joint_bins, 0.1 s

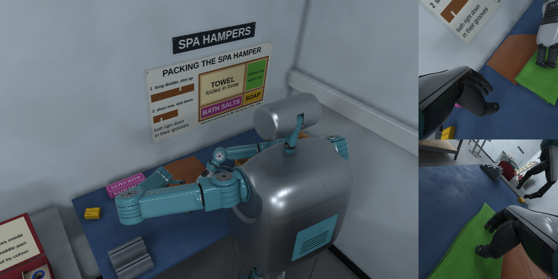R joints 61 -3 -84 56 85 -50 -48, 428 126 30, -1 0 -100, -10 99 0, 45, tips 15 17 124, 21 76 126, 4 77 126. L joints 78 76 -102 119 40 -43 57, 436 332 122, -1 0 -100, -99 15 1, 30, tips 15 -24 125, 21 -69 125, 4 -70 125. Torso joints 381. Base. Camera -557 628 1200, 70 -38 -60, -46 -89 2

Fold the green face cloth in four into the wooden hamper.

128 127 129 125 129 127 126 120 128 128 128 128 128 128 128 128 128 128 128 128 128 128 128 128 80 128 128 128 128 128 128 128 128 128 128 128 128 128
